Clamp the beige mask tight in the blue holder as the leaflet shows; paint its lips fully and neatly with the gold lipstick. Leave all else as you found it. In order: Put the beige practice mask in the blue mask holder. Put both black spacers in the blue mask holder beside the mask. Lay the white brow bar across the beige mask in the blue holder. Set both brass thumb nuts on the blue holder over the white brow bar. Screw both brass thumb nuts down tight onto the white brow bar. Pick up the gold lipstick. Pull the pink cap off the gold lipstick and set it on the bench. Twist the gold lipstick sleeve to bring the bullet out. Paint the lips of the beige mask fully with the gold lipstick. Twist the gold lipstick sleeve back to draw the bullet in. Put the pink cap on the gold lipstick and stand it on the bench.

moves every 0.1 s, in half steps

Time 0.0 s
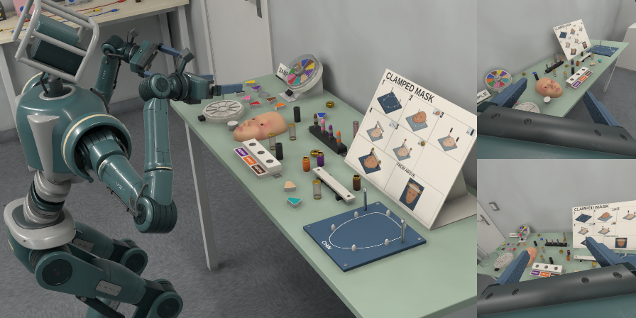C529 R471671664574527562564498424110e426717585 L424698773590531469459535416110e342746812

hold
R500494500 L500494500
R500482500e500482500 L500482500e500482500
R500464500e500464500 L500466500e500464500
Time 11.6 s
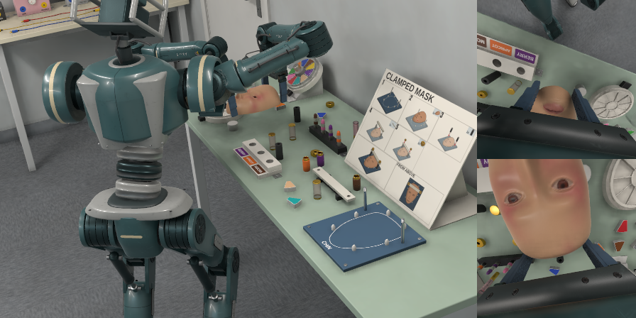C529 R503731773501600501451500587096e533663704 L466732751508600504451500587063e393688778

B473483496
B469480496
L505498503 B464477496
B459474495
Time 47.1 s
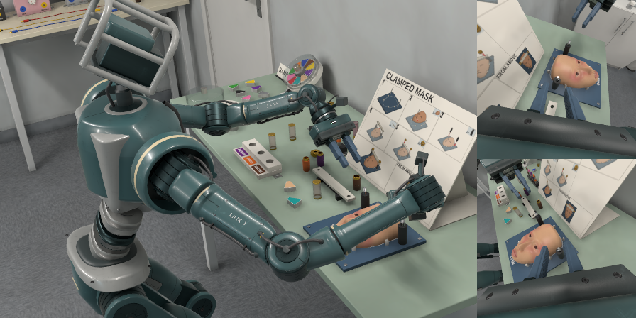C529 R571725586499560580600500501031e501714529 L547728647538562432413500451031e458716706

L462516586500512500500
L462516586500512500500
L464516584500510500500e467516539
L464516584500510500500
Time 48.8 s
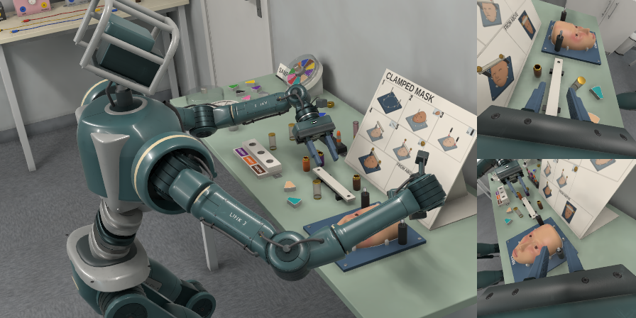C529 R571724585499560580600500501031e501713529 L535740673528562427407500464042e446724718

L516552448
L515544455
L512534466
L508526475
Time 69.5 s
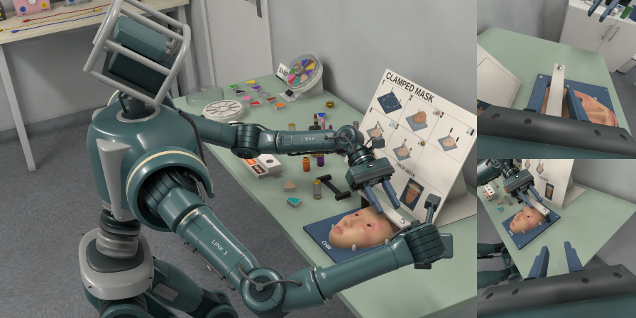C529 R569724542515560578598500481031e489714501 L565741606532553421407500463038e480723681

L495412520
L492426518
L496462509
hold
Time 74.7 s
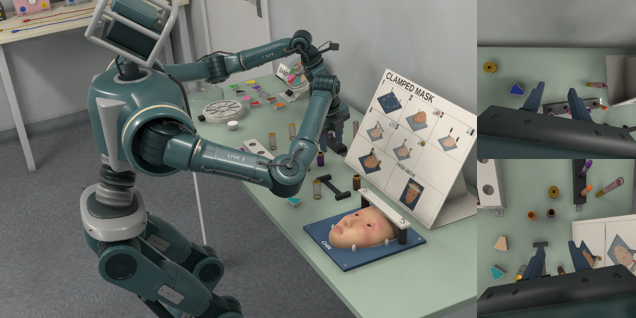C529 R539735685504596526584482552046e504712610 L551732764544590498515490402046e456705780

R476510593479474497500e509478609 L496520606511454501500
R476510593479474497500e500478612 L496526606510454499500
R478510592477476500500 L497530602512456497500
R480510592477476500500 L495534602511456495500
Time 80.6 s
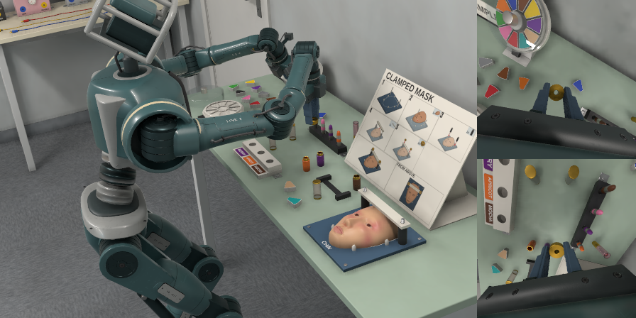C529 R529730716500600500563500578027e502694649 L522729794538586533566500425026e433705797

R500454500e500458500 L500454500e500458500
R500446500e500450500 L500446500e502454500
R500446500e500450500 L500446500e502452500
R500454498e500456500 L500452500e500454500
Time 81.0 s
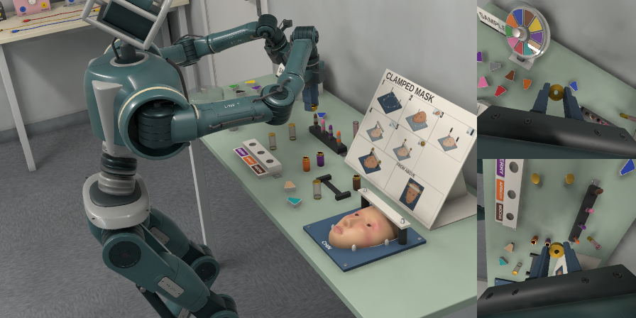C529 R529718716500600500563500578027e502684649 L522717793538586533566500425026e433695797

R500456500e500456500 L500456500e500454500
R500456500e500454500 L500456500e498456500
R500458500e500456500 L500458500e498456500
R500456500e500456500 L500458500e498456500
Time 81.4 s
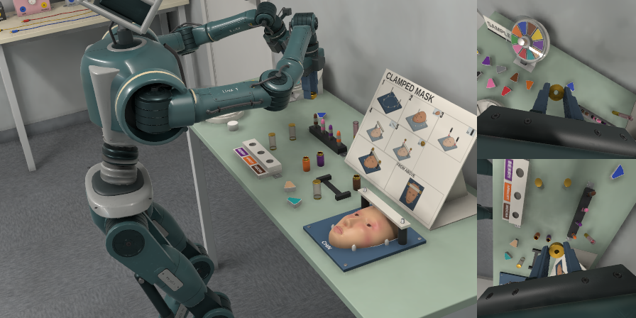C529 R529709716500600500563500578027e502674650 L522708794538586533566500425026e433685797

R500458500e500458500 L500458500e498456500
R500464500e500460498 L500464500e498458500
R500478500e500474498 L500478500e496472501
hold
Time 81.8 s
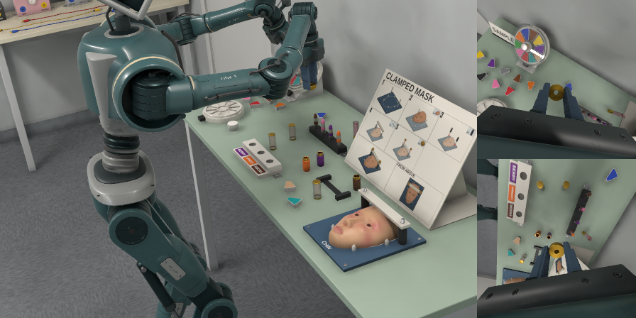C529 R529702716500600500563500578027e502666649 L522702794538586533566500425026e433676797

hold
L500498500
hold
hold
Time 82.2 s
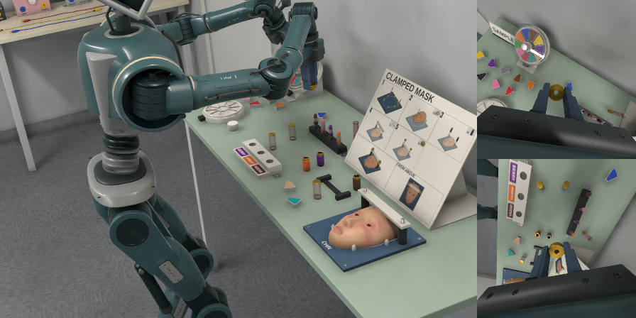C529 R529702716500600500563500578027e502666649 L522702794538586533566500425026e433676797

hold
B500497500
B499493499
B499489498
B499485497
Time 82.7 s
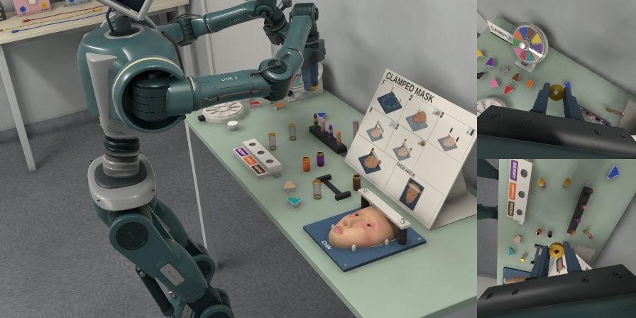C529 R530702714500600500563500578027e502666647 L523702792538586533566500425026e434676795

B499481497
B498478497
B498475496
B498472495
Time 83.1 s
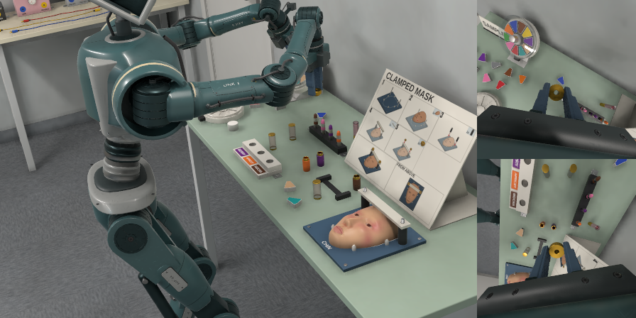C529 R532702703500600500564500577027e503666636 L526702780538586533565500424026e437676785

B498469495
B497467495
B497465495
B497463494
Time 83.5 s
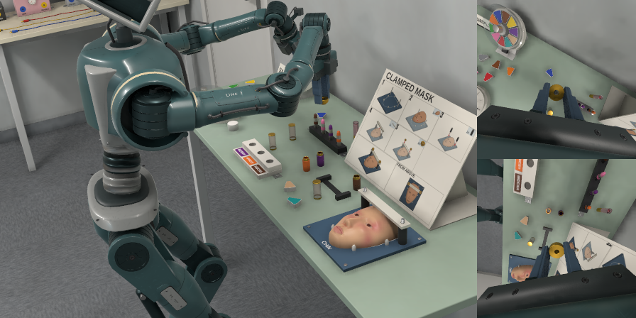C529 R535702686500600500565500576027e506666621 L530701764539586532564500423026e441676770

B497462494
B497462494
B497463494
B497462494
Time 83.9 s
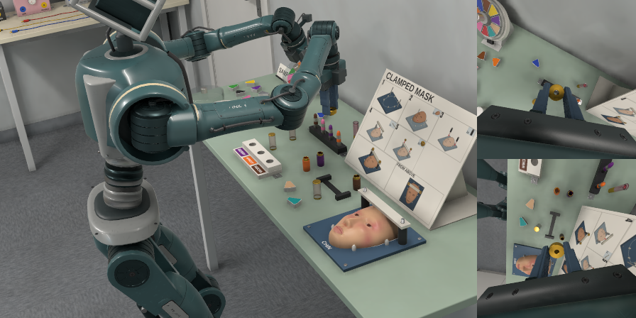C529 R539702667500600500566500575027e508666602 L535702745539586531562500422026e446676753

B497463494
B497464495
B497466495
B497468495
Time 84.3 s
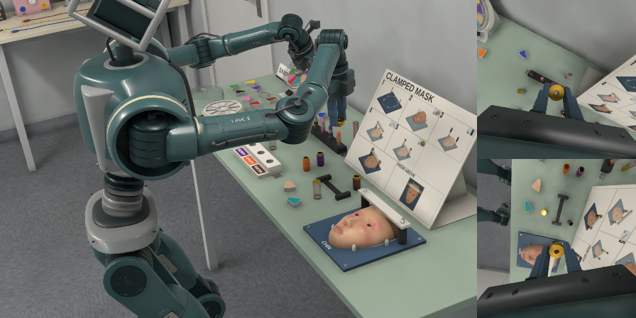C529 R542702650500600500568500574027e510666585 L539701728540586531561500421026e450676737

B498471495
B498474496
B498477496
B498480497
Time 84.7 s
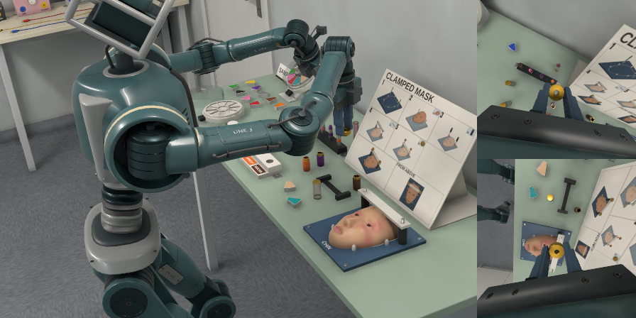C529 R544702636500600500569500573027e511666572 L542701714540586530560500420026e453676725

B499484498
B499488498
B499492498
B500496499
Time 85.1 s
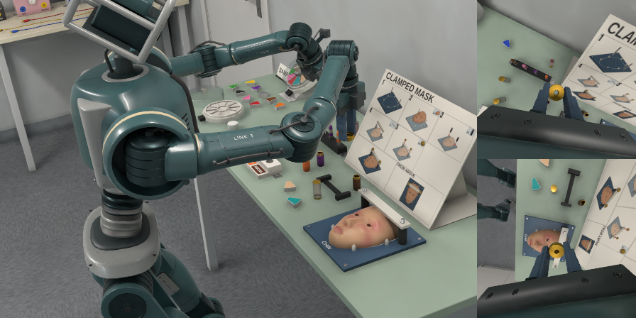C529 R544702630500600500569500572027e511666566 L544701708540586530559500419026e455676719

hold
hold
hold
hold
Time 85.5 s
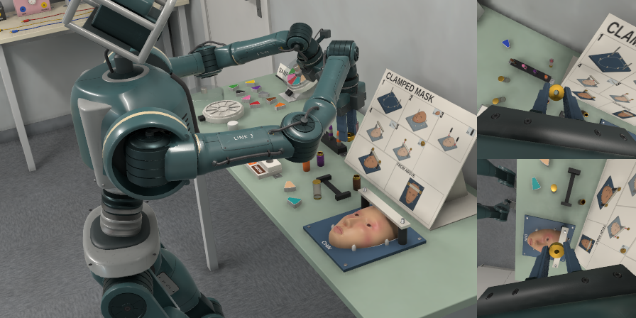C529 R545702630500600500569500572027e511666566 L544702708540586530559500419026e455676719

hold
hold
R515518469500524500500e508504467 L503516456499518502500
R529538437500548500500e513516439 L504532412497534505500
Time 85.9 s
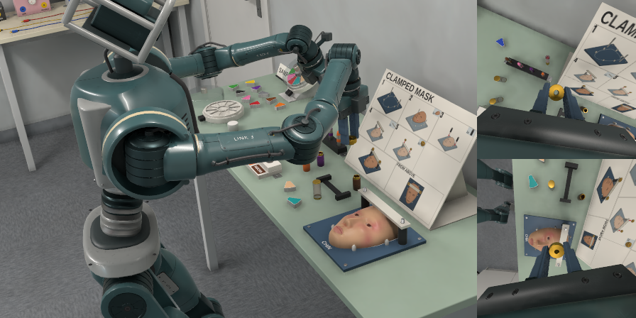C529 R547705625501600500577500563027e512666563 L544704701542587525552500414026e455677718

R537546420502556501500e513526431 L506540393498540507500
R535546425502556501500 L506538395498542507500
R535544425500558500500 L504540396497542505500
R535542425500556500500 L504538396499542502500
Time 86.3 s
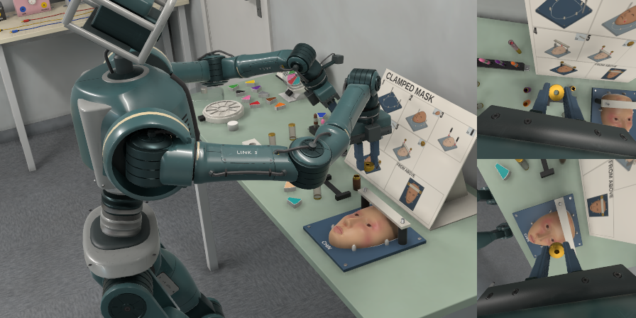C529 R554715609500600500597500525027e514673549 L546713679544589511523501403026e460682714

R535544425502556500500 L504538396498542500500
R535544425502556500500 L504538396498540499500
R535544427500556500500 L505536398498540499500
R535544427500556498500 L505536398498542499500
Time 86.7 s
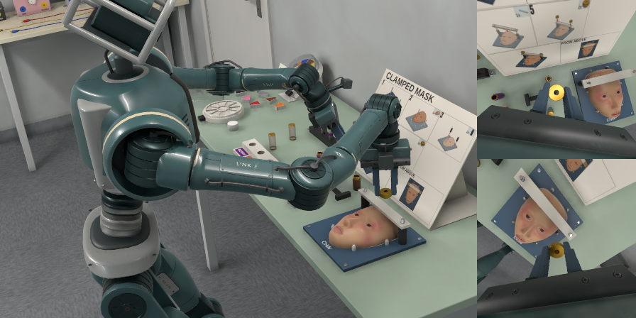C529 R561723594500600500599500488027e513678538 L547720659546589498496500400026e465687707

R531552436500548498500 L503538398499542496500
R524556448500538500500 L503540398499540494500
R513542470500522500500 L503546408499536494500
R506520490 L502552425499530494500
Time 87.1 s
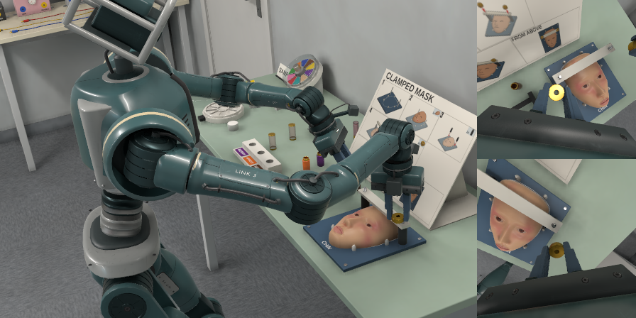C529 R566735583500600500591500459027e511682533 L548731635546587483464500407026e470692699

R500506502 L499538457499518496500
R499500502500500500500 L500518485
L500508500
hold
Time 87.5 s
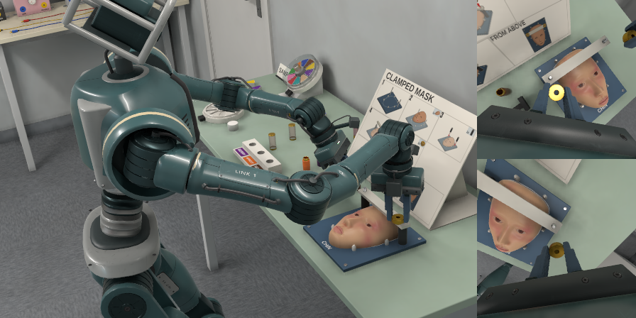C529 R566735583500600500591500459027e511683533 L548735631546587480459500409026e470695696

hold
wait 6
L499498502
hold
hold
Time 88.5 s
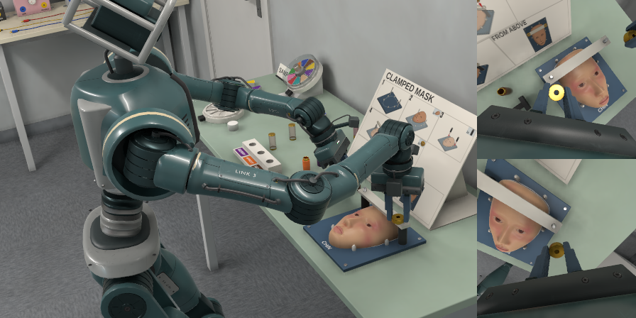C529 R566735583500600500591500459027e511683533 L548735632546587480459500409026e470695697

hold
R507502511 L510500499498500500500
R512502524 L521502501
R516502529 L525502502
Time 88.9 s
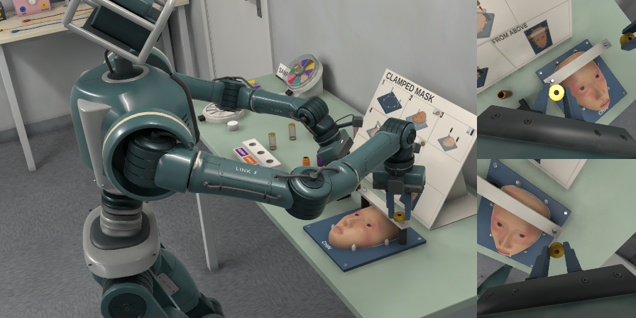C529 R568735586500600500591500459027e512682536 L551735632545587479459499409026e471694696

R515504527 L525502502500500498500
R515504525 L523502502
R514502523502500500500 L523504502
R510504514 L515506500
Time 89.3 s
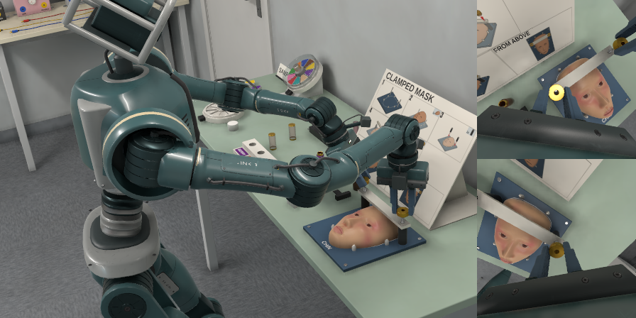C529 R571736592500600501591501459027e512680545 L556736633546586479459499409026e473694693

R503510503 L506508499
R498512500 L501510498
R498510500 L502510500
R498508499 L500508500
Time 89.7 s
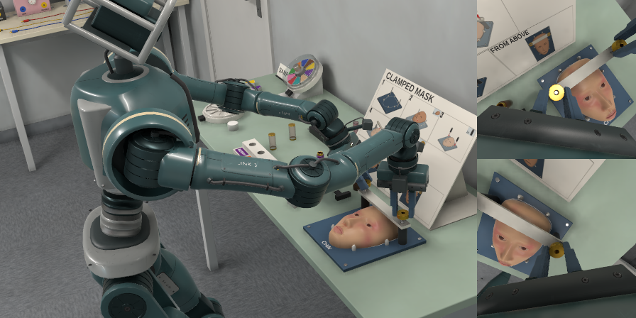C529 R571739592500600501591501459027e512681546 L556738632546586479459499409026e473695692

R497506495 L496506501
R499506496 L496508501
R502506500 L500508502
R502506501499500502500 L500508502
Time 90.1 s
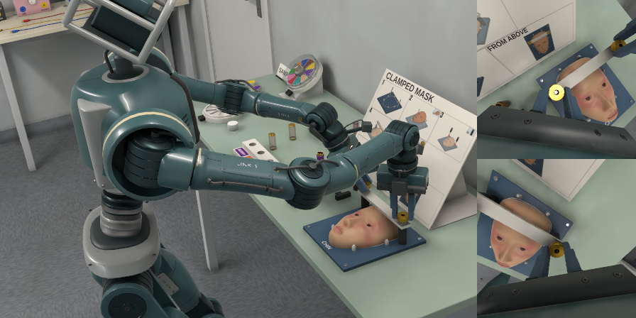C529 R570740592499600501591501459027e512682545 L556739632546586479459499409026e473695692

R502504500 L500504502
hold
hold
L500506502500500500512
hold
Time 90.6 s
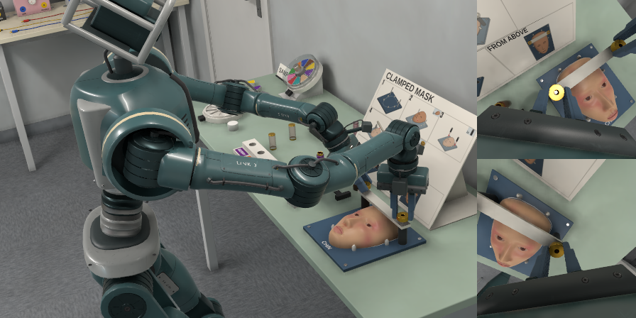C529 R570740592499600501591501459026e512681546 L556739632546586479459499409028e473695692

hold
hold
L500488498499494504500
L501472498496484509500
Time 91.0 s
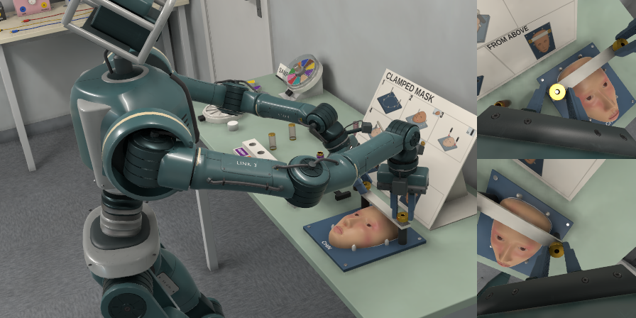C529 R570740592499600501591501459026e512681546 L556739632546587479461499408038e473695692

L501468498490468517500
L500482500484448527500
L500494502484434533500
L500498500486430535500
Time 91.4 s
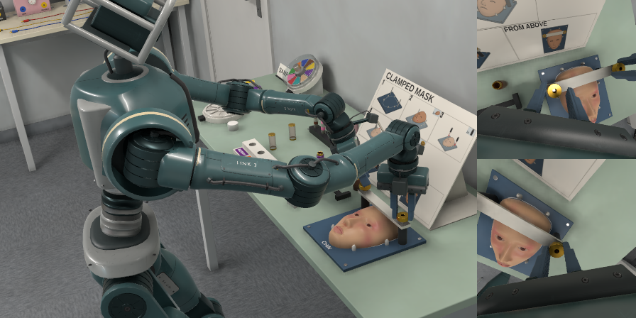C529 R570740592499600501591501459026e512681546 L556734632536592485497485401038e477694687

L498498500488428532500
L498496500490426532500
L499496502495426530500
L498496500499426527500
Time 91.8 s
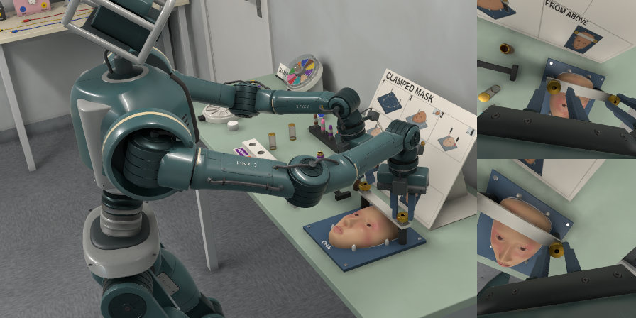C529 R570740592499600501591501459026e512681546 L555734632519598492552484416038e483692677

L498496500501424527500
L499496502503424526500
L499498502505438519500
L500498500504466509500
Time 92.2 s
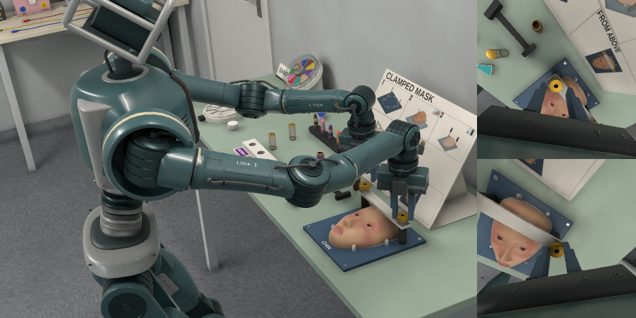C529 R570740592499600501591502459026e512681546 L555733632502600499589498454038e487688668

L500500500501488504500
hold
hold
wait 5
L502502500
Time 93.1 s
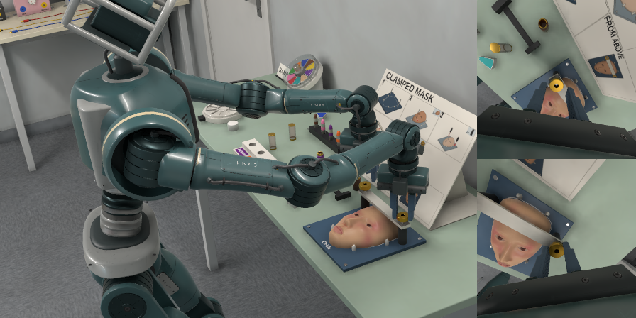C529 R570740592499600501591502459026e512681546 L554733632501600500591499459038e488687667

hold
hold
hold
L501510498
L501520498500500502500
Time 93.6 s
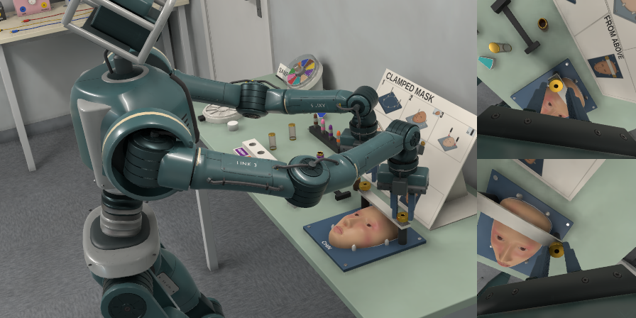C529 R570740592499600501591502459026e512681546 L555734632501600500591499459038e488687666

L500524498
L500520498
L500518500
L500518500
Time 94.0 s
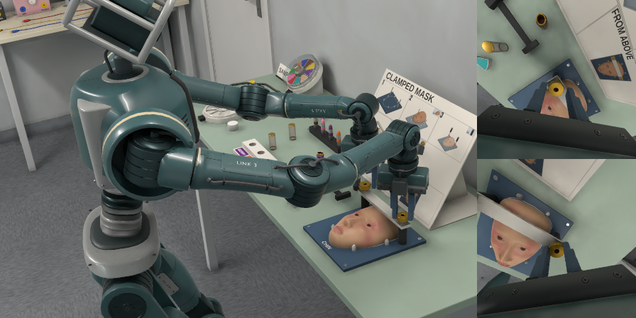C529 R570740592499600501591502459026e512681546 L555738632500600500591500459038e487688665

hold
hold
L502500500
hold
R502504500500508498500 L502500500500508500462
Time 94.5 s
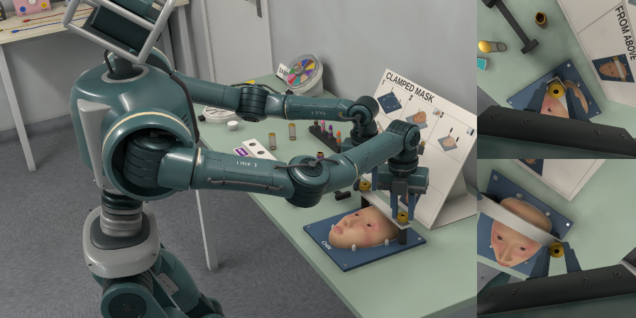C529 R570740592499600501591502459026e512681546 L555739632500600500591500459038e487689665

R502504500500546498500 L500502502500546500500
R501502498502588500500 L500504502500588500500
R503504497501608498500 L504504499500608500500
R503504497502610500500e495514503 L504504499500610500500
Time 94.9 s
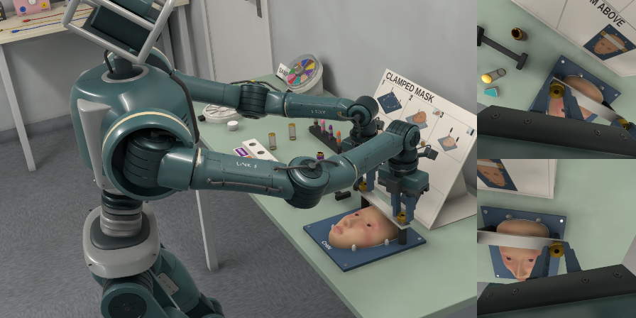C529 R571740591499600501557501418026e511682546 L554739632500600500557500418026e488687666

R503504497502610500500 L504504499500612500500
R503504495502614500500 L504504499500614502500
R503504495502612500500 L504506499500612502500
R503504495502612500500 L503506497500612500500
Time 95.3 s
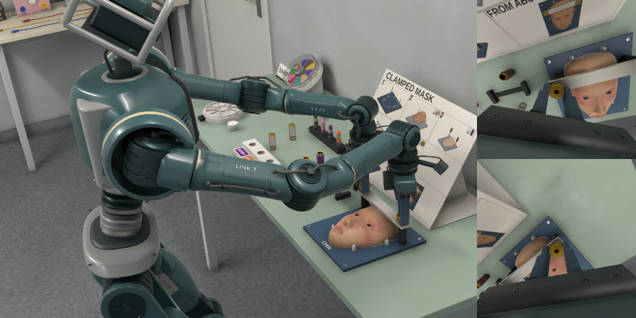C529 R571740591499600501478500402026e511684547 L554739632500600500479500402026e488685668

R501504496502612500500 L503506497500614500500
R500504494502612500500 L503506497500614502500e501496498
R500502494502612500500 L503506497500612502500
R500502494502612500500 L503506497500614500500
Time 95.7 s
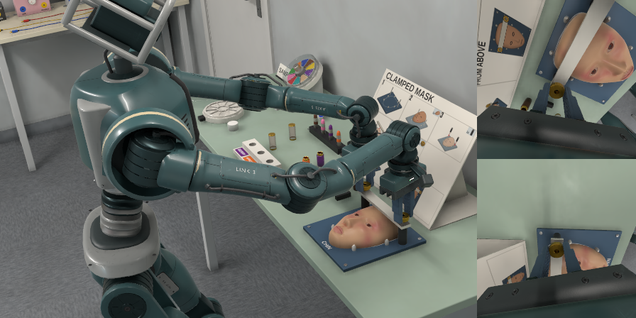C529 R570740591499600501419499442026e510686548 L554739632500600500419500442026e489683668

R499502494502612500500 L503506497498614500500
R499502494502612500500 L501506498499612502500
R499502496500612500500e489516507 L501506498499612502500
R497502497500604500500 L501506498499604502500
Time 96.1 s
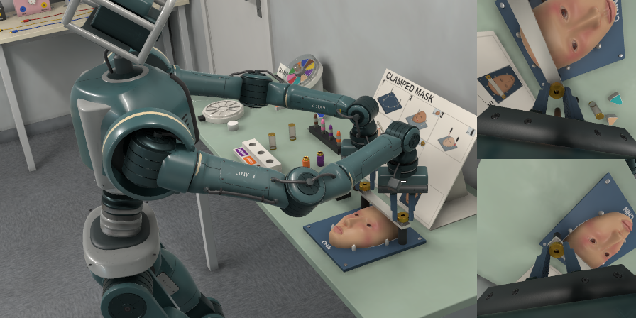C529 R570740591499600501405499532026e509689548 L555739632500600500405500531026e489681669

R499502496500564500500 L501506498500564500500
R499502496500524500500 L501506498500524500500
hold
hold
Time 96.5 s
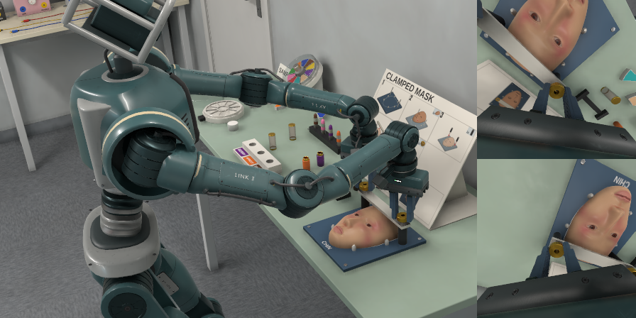C529 R570741591499600501418499558026e508690549 L555739632500600500418500557026e489680669

R500500498498452500518 L501504498500454500518
R500500500498406500500 L502502500500408500500e497512495
R500498500498388500500 L500500500500390500500
R500496502498386500500 L498500500500388498500
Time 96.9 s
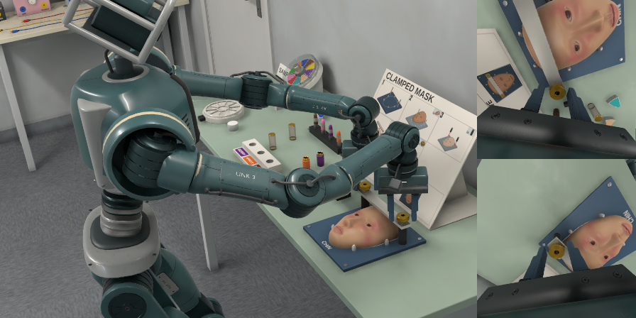C529 R570741590499600501400499507044e509688548 L555740632500600500400500507044e489682669

R500498500498388500500 L500500500500388498500
R502502500498390500500 L500500500500390500500
R502500500498388500500 L500500498500388500500
R500500500498388500500 L500500500501388498500
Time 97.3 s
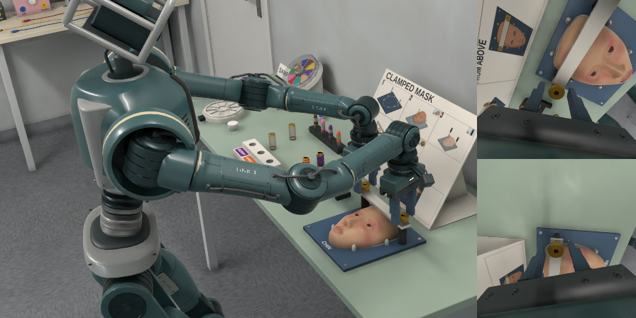C529 R570740591499600500428499430044e510686547 L555740632500600500428500430044e489683668

R498502500500390500500 L500500500501390498500
R500500500500388500500e501498496 L500500498500388498500e499514494
R502500500498388500500 L500500498500388500500
R500500500498390500500 L500500500500390500500
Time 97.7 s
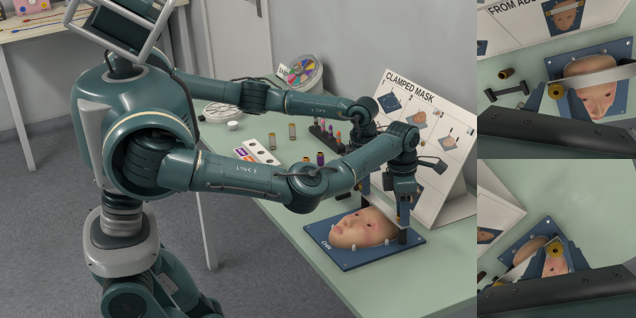C529 R570740591499600500503500400044e511684546 L555740632500600500503500400044e488686667

R500500500498390500500 L500500500500390498500
R500502500498388500500 L500500500500388498500
R500500500500388500500 L500500500500388500500
R500500500500396500500 L502500500500396500500e497512486
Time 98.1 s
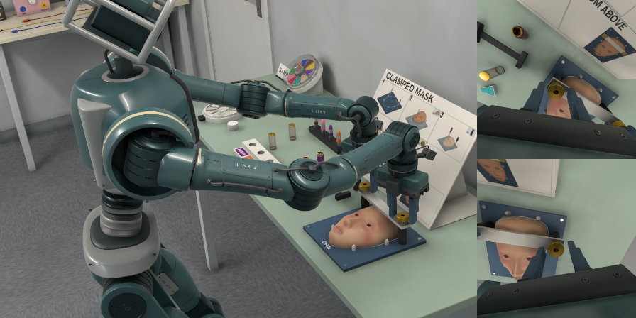C529 R570740591499600501576501435044e511682545 L555740632500600500576500435044e487687666

R500500500500436500500 L500500500502436500500
R500500500500478500500 L500502500500478500500
R500500500 L500500500500496500500
L500500500
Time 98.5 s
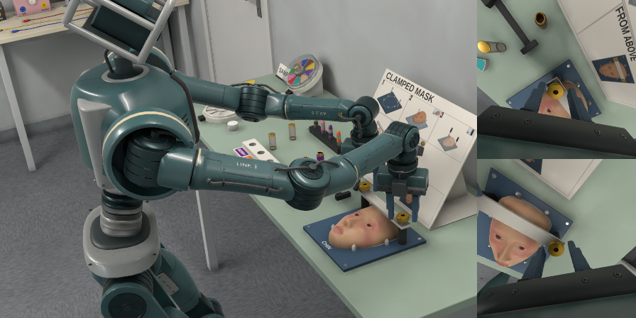C529 R570740591500600501591501459044e512682544 L555740632500600500592500460044e487689665

hold
R500500500500508500460 L500500500500508500460
R500500502500546500460 L500500500500548500460
R500502502500586500461 L500502500500588500460
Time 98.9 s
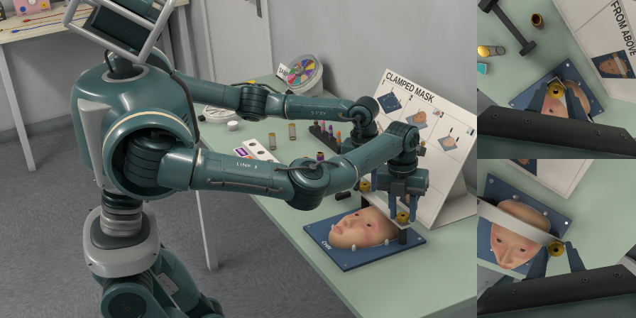C529 R570740591499600501585501447030e512682545 L555740632500600500585500447032e487688665

R500502500502608500500 L498502500500608502500
R502502500502612500500e495514505 L500502498500612502500
R502502500502610500500 L500502500500612502500
R501502498502612500500 L500502500499612502500
